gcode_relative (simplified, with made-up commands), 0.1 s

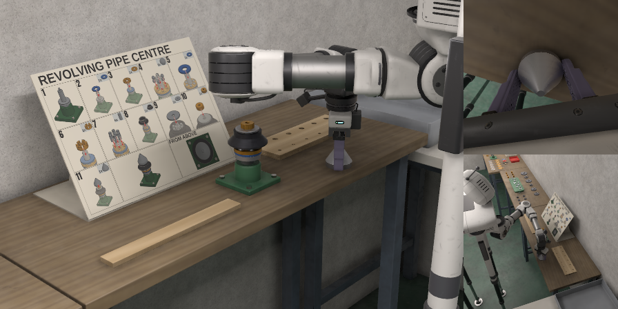R 538 -123 874, 0 0 -100, 57 -82 0, 58. Base. Camera -402 1193 1524, 65 -67 -37, -72 -69 -2

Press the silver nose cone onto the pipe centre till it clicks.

G91 G1 X0.5 Y0.9 Z11.5 A0.0 B0.0 C0.0 S49.9
